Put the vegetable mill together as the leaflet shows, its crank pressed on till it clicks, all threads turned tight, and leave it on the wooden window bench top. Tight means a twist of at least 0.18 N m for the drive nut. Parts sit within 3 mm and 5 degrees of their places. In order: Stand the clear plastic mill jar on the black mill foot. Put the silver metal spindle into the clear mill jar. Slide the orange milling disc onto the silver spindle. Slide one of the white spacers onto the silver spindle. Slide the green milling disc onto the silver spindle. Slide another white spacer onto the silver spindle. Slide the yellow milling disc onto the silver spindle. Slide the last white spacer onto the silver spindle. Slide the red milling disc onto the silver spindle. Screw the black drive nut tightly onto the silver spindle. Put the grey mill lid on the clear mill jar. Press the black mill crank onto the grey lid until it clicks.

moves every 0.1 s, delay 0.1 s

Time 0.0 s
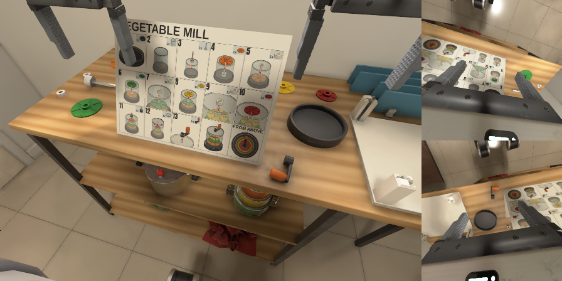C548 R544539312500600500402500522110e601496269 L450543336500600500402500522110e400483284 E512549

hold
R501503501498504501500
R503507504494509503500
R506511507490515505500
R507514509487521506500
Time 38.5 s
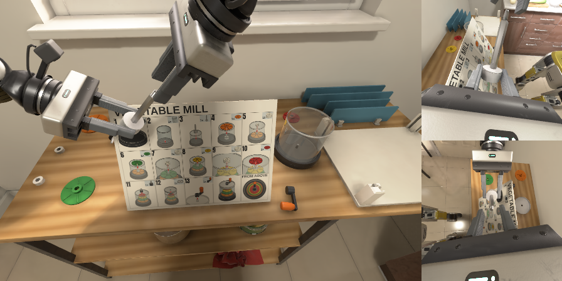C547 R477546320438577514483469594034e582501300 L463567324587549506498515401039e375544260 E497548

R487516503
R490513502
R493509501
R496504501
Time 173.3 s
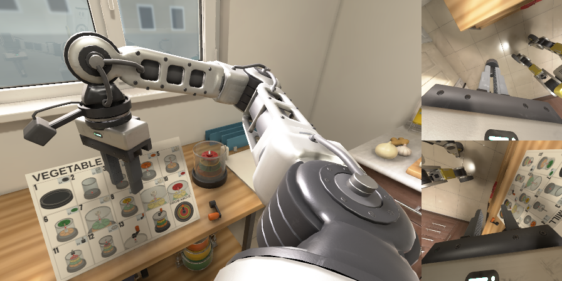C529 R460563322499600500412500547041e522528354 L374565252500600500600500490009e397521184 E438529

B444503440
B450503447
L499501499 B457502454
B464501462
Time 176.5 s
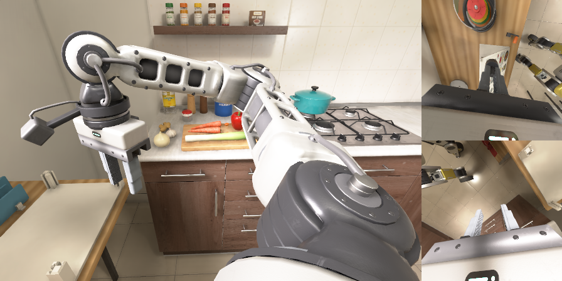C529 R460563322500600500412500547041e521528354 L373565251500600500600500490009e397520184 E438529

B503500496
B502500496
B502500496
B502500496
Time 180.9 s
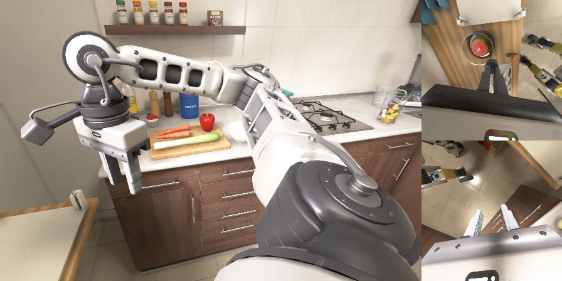C529 R460563322500600500412500547041e522528354 L373565251500600500600500490009e397520184 E438529

B506500487
B505500490
B503500494
hold
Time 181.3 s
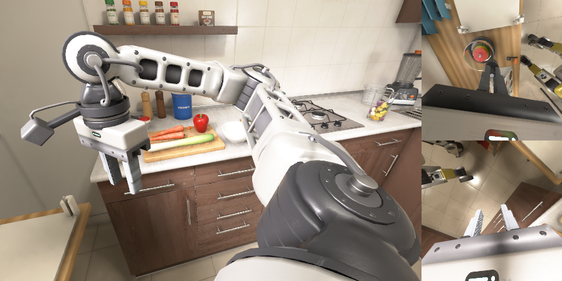C529 R460563322500600500412500547041e521528354 L373565251500600500600500490009e397520184 E438529

hold
E501500
E510501
E530504
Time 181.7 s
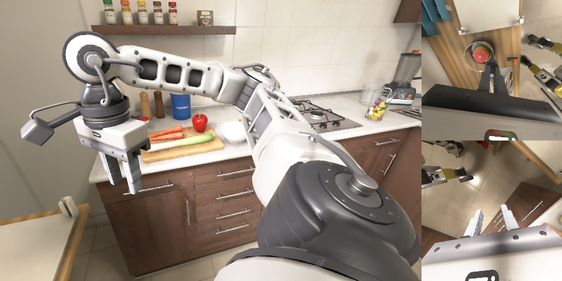C529 R460563322500600500412500548041e521528354 L373565251500600500600500490009e397520184 E438529

E559509
E589513
E616517
E638520
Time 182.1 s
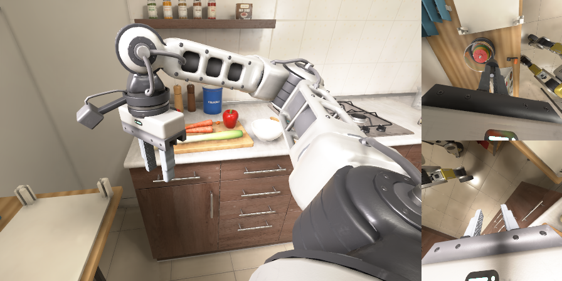C530 R474563327500600500420500560041e540528349 L378564270500600500597500475009e391519200 E447530

E654523
E662524
E662524
E655522
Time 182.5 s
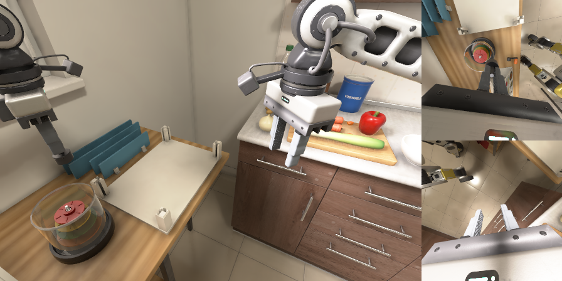C536 R541561321500600500477500597041e606526296 L431563338500600500559500419009e396517275 E486536

E639520
E617517
E590513
E558508
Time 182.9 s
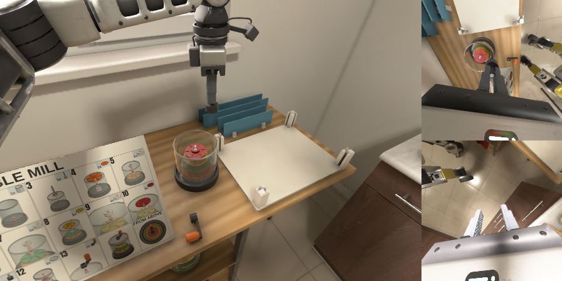C541 R586559279500600500539500592041e624524221 L507561358500600500500500400009e442516328 E522542

hold
hold
hold
hold
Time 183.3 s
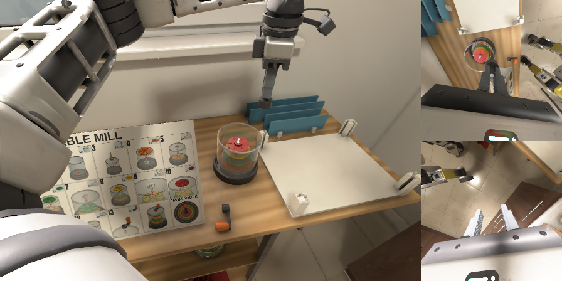C543 R593559261500600500556500583041e619523196 L532560354500600500480500402009e462515337 E534543

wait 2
L499501501
L495509504
L490519508
L485529513
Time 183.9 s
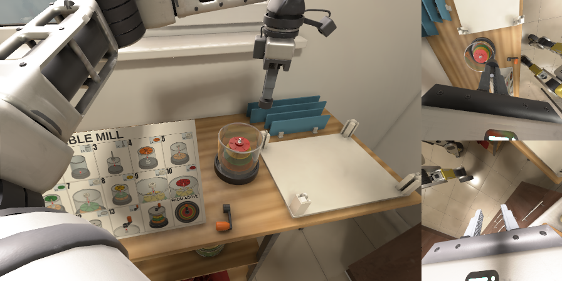C543 R593559260500600500557500582041e619524196 L531562354500600500480500402009e462516338 E534543

L481535517
L479540519
L478542520
L479540519e485515501
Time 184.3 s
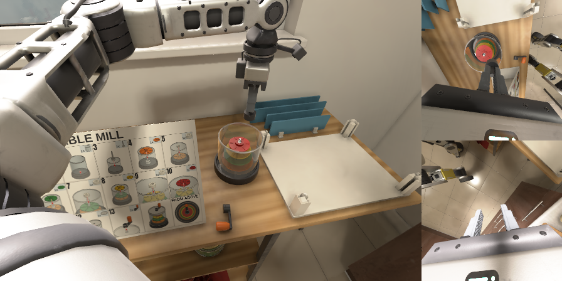C543 R593558260500600500557500582041e619524196 L524576361500600500480500402009e455524339 E534543

L481535517
L486526512
L491518508
L495509504
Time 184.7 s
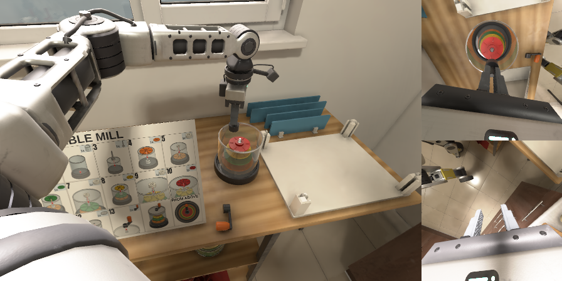C543 R593558260500600500557500582041e619523196 L516592368500600500480500402009e450530340 E534543

hold
hold
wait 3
L501499500
hold
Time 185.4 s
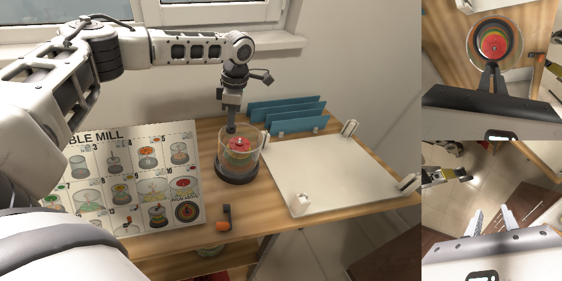C543 R593558260500600500557500582041e619523196 L515594369500600500480500402009e449531340 E534543

L501500501
hold
hold
hold
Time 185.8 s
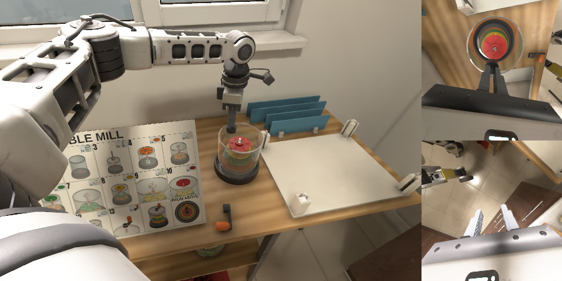C543 R593558260500600500557500582041e619523196 L515594370500600500480500402009e450531340 E534543

L506501498500500501500
L512503496
L515506496500500501500
L515510496
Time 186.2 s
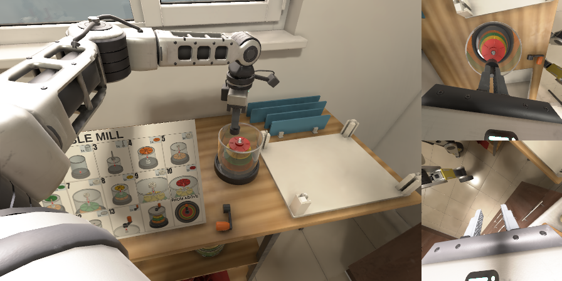C543 R593558260500600500557500582041e619523196 L518595369499600500480500402009e452531340 E534543

L511513497
L506514499
L502513500
L500511500
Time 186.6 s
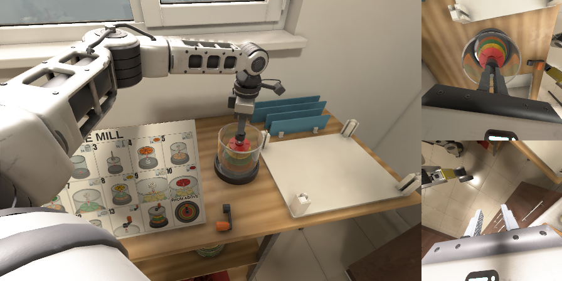C543 R593558260500600500557500582041e619523196 L522600368499600500480500402009e457534340 E534543

L500507500
L500505500
L500503500500500501500
hold
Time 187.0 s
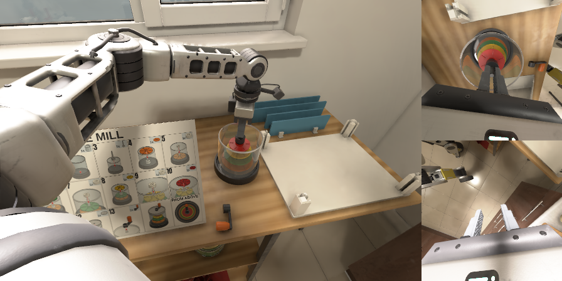C543 R593558260500600500557500582041e619523196 L523603368499600500480500402009e458535340 E534543

hold
L499503500
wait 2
L499504500500523500500e499500500
L500504500500547500500e499500500
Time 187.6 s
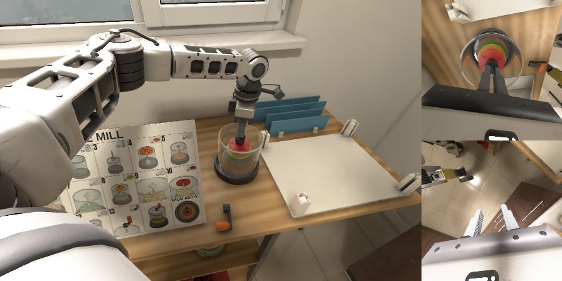C543 R593558260500600500557500582041e619524196 L523603368498600500480500402009e458535340 E534543

L500505501500556500500
L500505501499557500500e500501500
L500504500500557500500e498500500
L500504500500557500500e498501500
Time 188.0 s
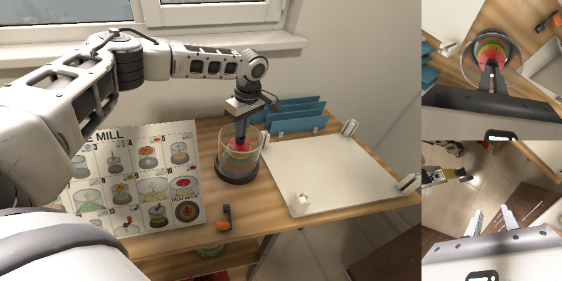C543 R593558261500600501557500582041e619523196 L523603368499600501418500443009e458535340 E534543

L500504500500557500500e498501500
L500504500500558500500
L501504500500558500500
L501504500500557501500
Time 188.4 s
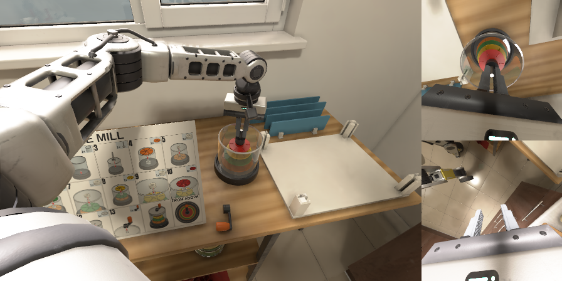C543 R593559261500600500557500582041e619524196 L523604368501600502406500534009e457536340 E534543

L500504499500557500500
L500505499500557500500e498500500
L500505499500557500500e500498500
L500505499500557501500
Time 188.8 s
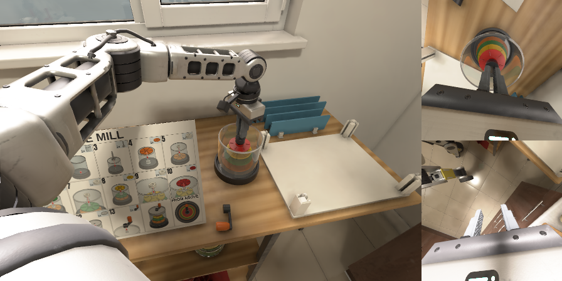C543 R593559260500600500557500582041e619524196 L523603368502600501453500588009e457536340 E534543

L500505499500557500500
L499505499500558500500
L499505499500558500500
L499505499500557500500e500500500
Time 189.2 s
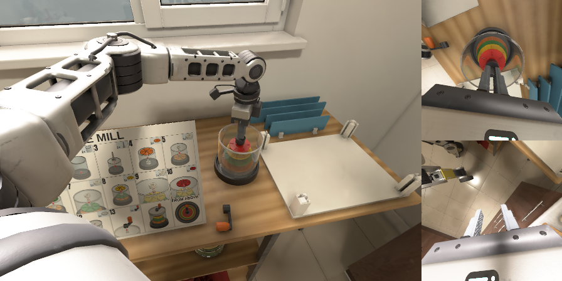C543 R593559260500600500557500582041e619524196 L523604367502600500545499589009e457537340 E534543

L499505499500557500500e500499500
L499505499500557500500e501500500
L499505499500557500500
L499505499500557500500
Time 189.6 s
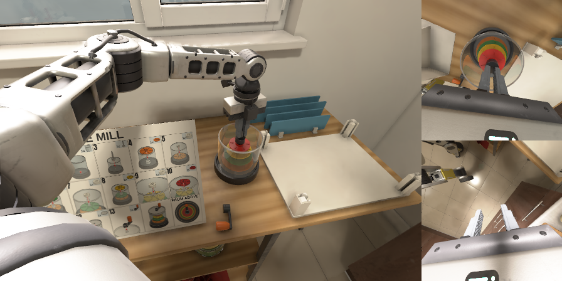C543 R593559261500600501557500582041e619524196 L523603367501600499597499526009e457536340 E534543

L499505500500557500500
L499505500500558500500
L499504500500558500500e500500500
L499504500500553500500e500500500
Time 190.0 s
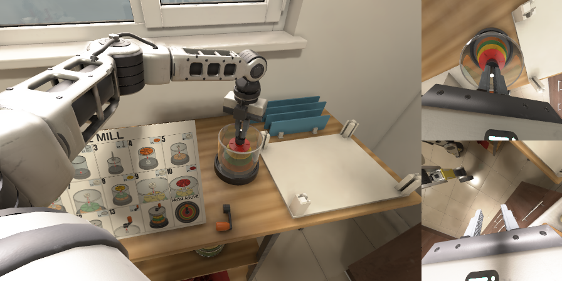C543 R593559260500600500557500582041e619524196 L523604367500600499583500444009e458537340 E534543

L499504500500533500500e502500501
L499504500500513500500
hold
hold
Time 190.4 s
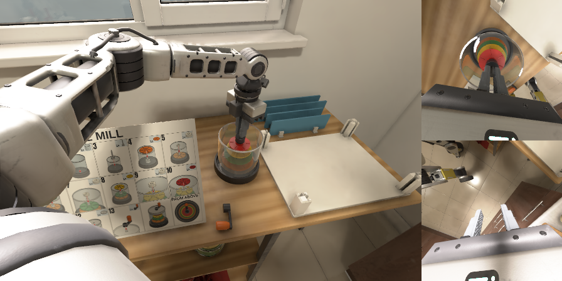C543 R593558260500600500557500582041e619523196 L523602367499600499555500416009e458535340 E534543

L499504500499500500512
hold
hold
hold
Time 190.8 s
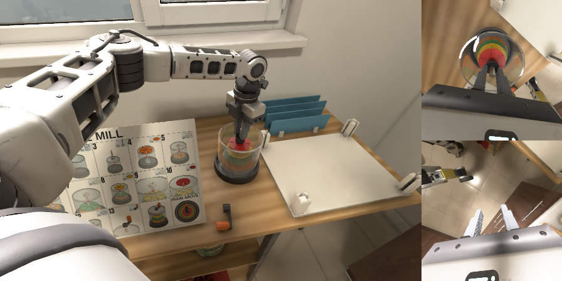C543 R593558260500600500557500582041e619523196 L522604367499600498555499416021e458536340 E534543

L500499500501496500500
L501500500501475500500
L502500501501453499500
L501500501501443499500
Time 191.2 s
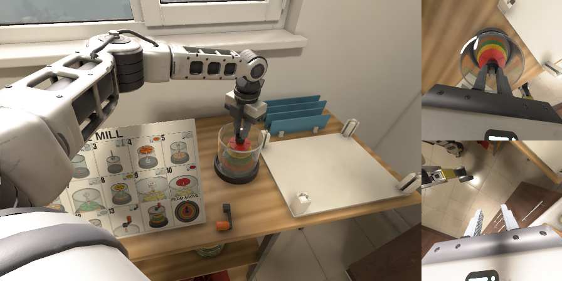C543 R593558260500600500557500582041e619523196 L523604367499600499574500433021e458536340 E534543

L500500500501441500500e500498500
L500501500500440501500
L500501500500440500500
L500501500500441500500e499499500
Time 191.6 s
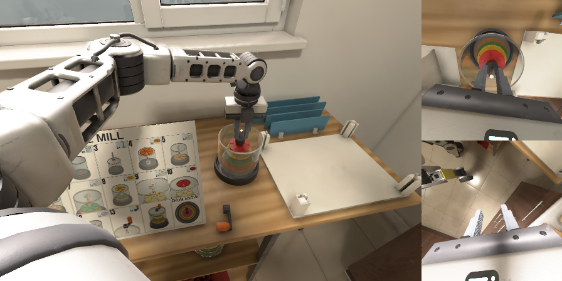C543 R593559260500600500557500583041e619524196 L523605368500600500599500515021e458537340 E534543

L500499500500441500500
L500499500500440500500
L500500500500440500500e500499500
L500500500500441500500
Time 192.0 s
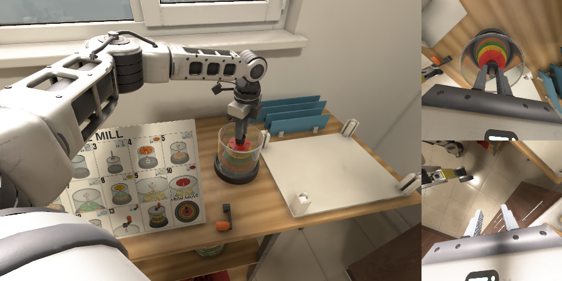C543 R593558260500600500557500582041e619523196 L523604367500600500550500586021e457536340 E534543

L500500500500441500500
L500500500500441500500e500499500
L500500500500440500500
L500500500500440500500
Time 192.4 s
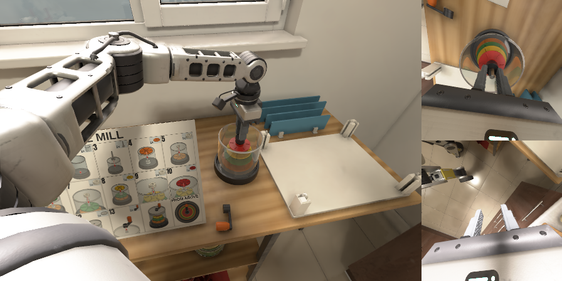C543 R593559260500600500557500582041e619524196 L523604367500600500476500597021e457537340 E534543

L500501500500441500500e500499500
L500500500500441500500
L500499500500440500500
L500500500500440500500e501498500
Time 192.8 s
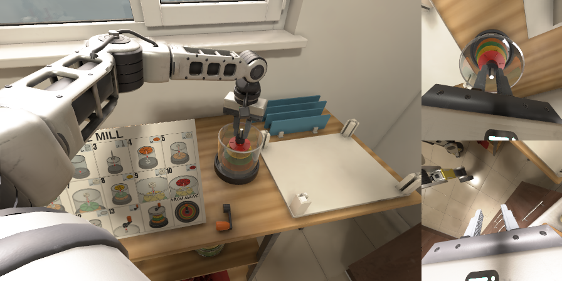C543 R593558260500600500557500582041e619523196 L523604367500600500409500542021e458536340 E534543

L500501500500441500500
L500500500500441500500
L500500500500440500500e499500500
L500500500500440500500
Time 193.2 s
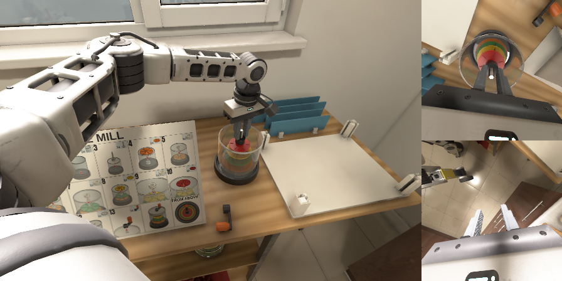C543 R593559260500600500557500582041e619524196 L523605367500600500411500455021e458537340 E534543

L500500500500445500500
L500499500500466500500e500498500
L500500500500487500500
hold
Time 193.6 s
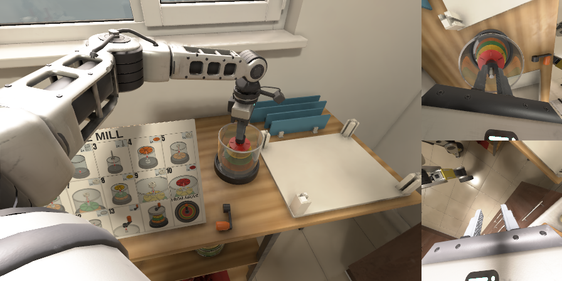C543 R593558260500600500557500582041e619523196 L523604367500600500465500406021e458536340 E534543

hold
L500500500500501500479
hold
hold
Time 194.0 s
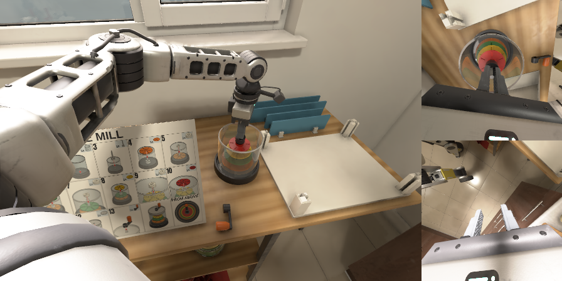C543 R593558260500600500557500582041e619523196 L523604367500600500466500406009e458535340 E534543

hold
L500500500500504500500
L500503500500525500500
L500505500500547500500
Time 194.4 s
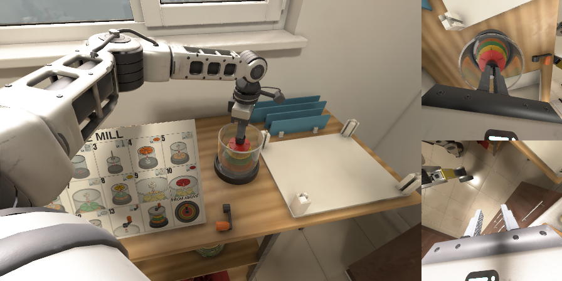C543 R593558260500600500557500582041e619523196 L523604368500600500459500409009e458536340 E534543

L499506499500557500500e499502500
L499506499500559500500
L499506500500560500500
L500506500499560500500e502501500
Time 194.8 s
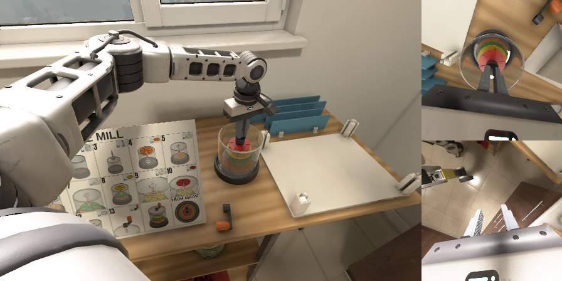C543 R593558261500600500557500582041e619523196 L523604368500600501409501459009e458536340 E534543

L500506500500560500500e501500500
L499506499500560500500e499502500
L499506500500560500500e499503500
L500506500500560501500e502501500
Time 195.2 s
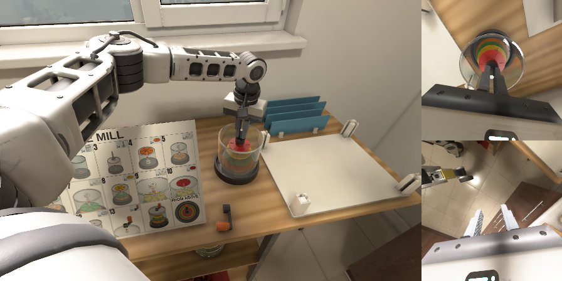C543 R593559260500600500557500582041e619523196 L523604368501600500416500555009e458536340 E534543

L500506500500560501500
L499506499500560500500
L499506499500560500500
L499506500500561500500e500501500
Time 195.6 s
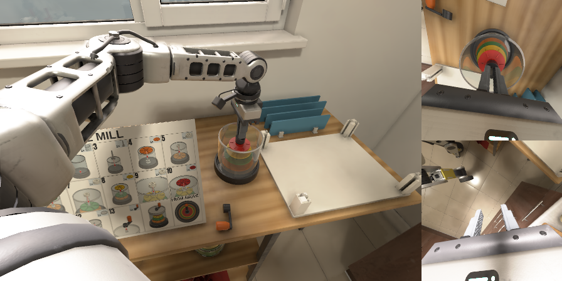C543 R593558260500600500557500582041e619523196 L523604368500600500490500600009e458536340 E534543

L500506500499560501500e501500499
L500506500500560501500e502502500
L499506499500560500500e499503500
L499506500500560500500e499502500
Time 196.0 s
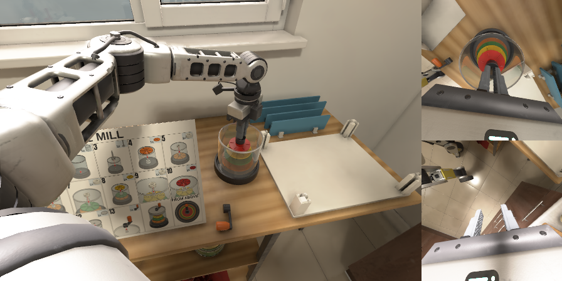C543 R593558260500600500557500582041e619524196 L523604368500600500563500577009e458536340 E534543

L499506500500560500500e500502500
L499506500500560501500e501502500
L499506500500560500500e499502500
L499505500500560500500e499503500
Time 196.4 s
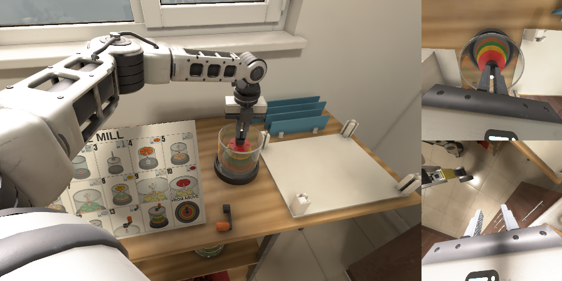C543 R593559260500600500557500582041e619523196 L523604368500600500599500488009e458536340 E534543

L500503500500560500500e500501500
L500501500500556500500
L500500499500536500500
hold
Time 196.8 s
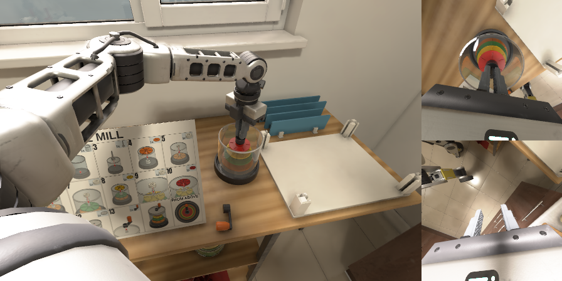C543 R593558260500600500557500582041e619523196 L523604368500600500559500419009e458536340 E534543

L500500500500502500500
hold
hold
L500500500500500500512
hold
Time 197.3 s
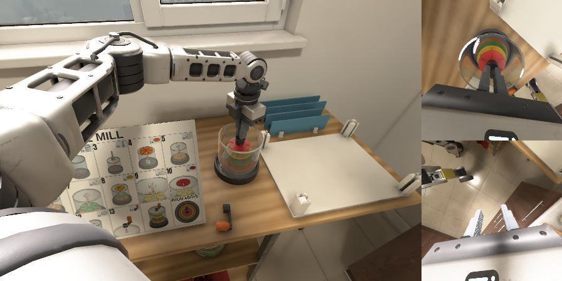C543 R593558260500600500557500582041e619523196 L523604367500600500554500416009e458537340 E534543

hold
hold
L499500500500496500500
L499500500500475500500
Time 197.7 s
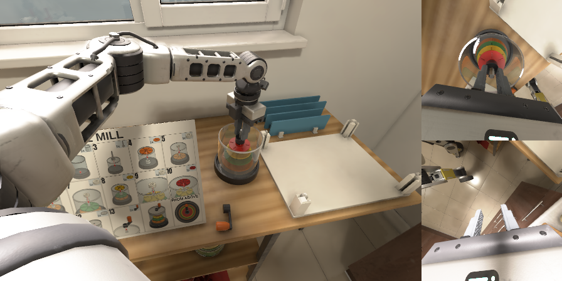C543 R593558260500600500557500582041e619523196 L523604367500600500554500416021e458537340 E534543

L500500500500453500500
L500500500500443500500e500498500
L500500500500441500500
L500500500500440500500
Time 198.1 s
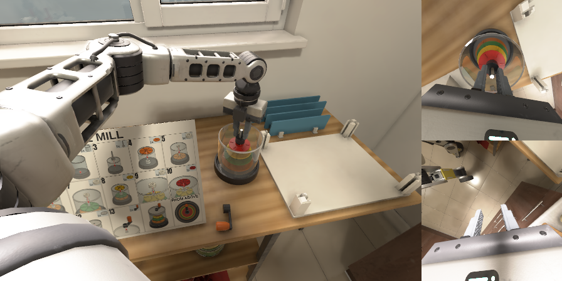C543 R593558260500600500557500582041e619523196 L523604367500600500586500450021e457537340 E534543

L500501500500440500500e500499500
L500500500500440500500
L501499500500441500500
L500500500500441500500e500500500
